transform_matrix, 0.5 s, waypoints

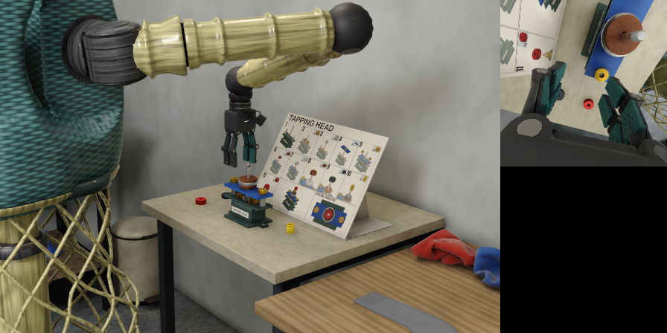R 584 -89 162, 0 -1 -100, -100 9 0, 61. Base. Camera -811 -1478 708, 69 67 -28, 70 -72 1
matrix: -0.093 -0.996 -0.003 0.584 -0.996 0.093 -0.005 -0.089 0.005 0.002 -1.000 0.162; gripper: 0.061
base: 0.000 0.000 0.000

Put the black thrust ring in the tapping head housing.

matrix: -0.473 -0.881 0.003 0.643 -0.881 0.473 0.000 0.025 -0.002 -0.003 -1.000 0.046
